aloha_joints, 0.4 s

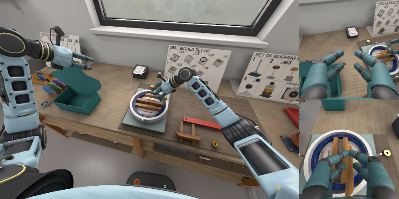R joints 55 17 -47 77 78 -75 47, 557 32 119, 6 68 -73, 99 -11 -1, 0, tips 19 -7 129, 19 6 128, -19 16 131, -19 -15 131. L joints 33 46 14 116 64 -99 89, 522 351 320, 72 -26 -64, -35 -94 0, 24, tips 19 20 131, 19 -20 131, -19 -20 131, -19 20 131. Torso joints 680. Base. Camera 131 11 557, 65 8 -76, 12 -99 0
[0.572, 0.809, 0.240, 2.025, 1.123, -1.725, 1.557, 0.21, 0.019, 0.020, 0.131, 0.019, -0.020, 0.131, -0.019, -0.020, 0.131, -0.019, 0.020, 0.131, 0.955, 0.290, -0.822, 1.340, 1.355, -1.314, 0.824, 0.00, 0.019, -0.007, 0.129, 0.019, 0.006, 0.128, -0.019, 0.016, 0.131, -0.019, -0.015, 0.131, 0.680, 0.000, 0.000, 0.000]

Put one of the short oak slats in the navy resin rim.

[0.572, 0.808, 0.241, 2.027, 1.124, -1.726, 1.558, 0.21, 0.019, 0.020, 0.131, 0.019, -0.020, 0.131, -0.019, -0.020, 0.131, -0.019, 0.020, 0.131, 1.007, 0.146, -0.851, 1.113, 1.318, -1.246, 0.747, 0.00, 0.019, 0.005, 0.123, 0.019, -0.012, 0.118, -0.019, -0.008, 0.120, -0.019, 0.010, 0.119, 0.680, 0.000, 0.000, 0.000]
